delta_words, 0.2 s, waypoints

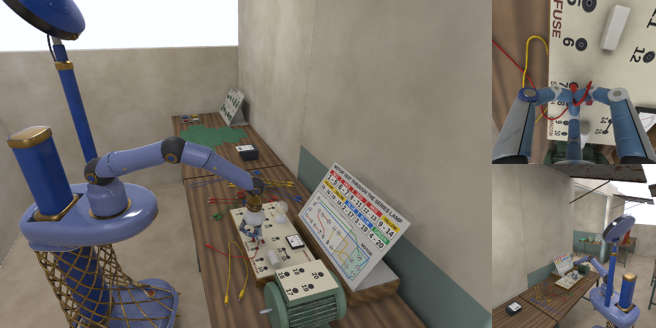R 39 833 884, 0 100 0, 100 0 -7, 2, tips 0 -9 132, 8 5 133, -7 5 133. Base. Camera 909, 0 48 88, 100 -1 0

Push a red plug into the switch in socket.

R right 0 tipaway 0 close 2t500496497i501500495m499500495 B500500500
